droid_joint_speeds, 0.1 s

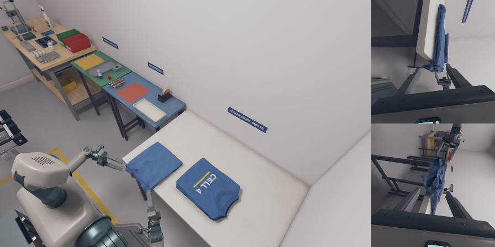R joints -8 40 -49 119 -152 1 -100, 381 -18 13, 55 82 -16, 9 13 99, 86. L joints -21 28 19 101 -71 76 -172, 397 306 15, 41 -88 -23, 21 -15 96, 84. Torso joints 760. Base. Camera 137 -529 1276, 51 44 -74, 66 -76 0

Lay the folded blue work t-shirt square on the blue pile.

[0.46, 0.05, -0.41, -0.15, 0.13, -0.09, 0.11, 0.33, 0.29, 0.05, -0.24, -0.24, 0.01, 0.17, 0.00, 0.32, 0.000, 0.000, 0.000, 0.00]
